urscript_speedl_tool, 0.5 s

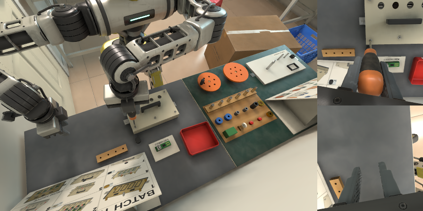R -308 538 191, 0 100 0, -40 0 92, 30. L -67 448 222, 0 100 -1, 99 0 17, 29. Base. Camera 1451, 4 88 48, 100 -5 0

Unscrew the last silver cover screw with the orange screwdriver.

speedl(in_tool([0.000, 0.000, 0.000, 0.00, 0.00, 0.00]), a=5) # right
rq_move(186) # right
speedl(in_tool([0.004, 0.004, 0.000, -0.01, 0.00, -2.24]), a=5) # left
rq_move(252) # left
set_base([0.000, 0.000, 0.000])
